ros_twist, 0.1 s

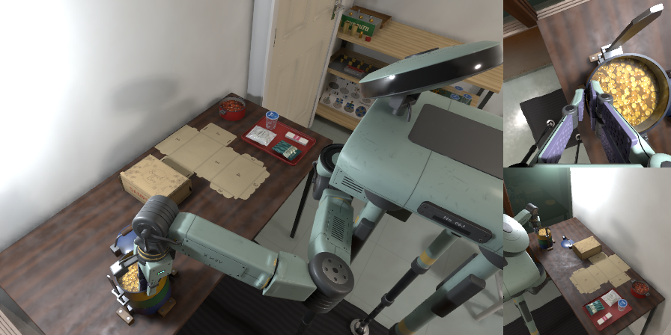R 463 518 155, 7 20 -98, 93 -36 -1, 7. Base. Camera 130 686 925, 34 -60 -72, -83 -55 8

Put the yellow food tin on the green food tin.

twist: {linear: {x: -0.001, y: 0.001, z: -0.008}, angular: {x: 0.02, y: 0.06, z: 0.00}}
gripper: {position: 0.024}
cmd_vel: {linear: {x: 0.000, y: 0.000}, angular: {z: 0.00}}
